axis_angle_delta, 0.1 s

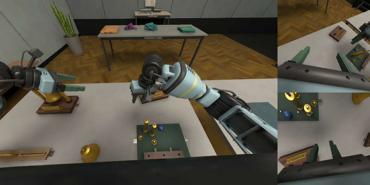R 458 -13 983, 3 25 -97, -23 94 24, 37. L 489 262 1086, 53 -55 -65, -72 -70 1, 90. Base. Camera 165 -3 1367, 67 -3 -74, -4 -100 0

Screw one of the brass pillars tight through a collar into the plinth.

right position: -3.9 -1.1 1.2; rotation: -0.27 -0.14 0.95 23.1
left position: 0.0 0.0 0.0
base: 0.0 0.0 0.0
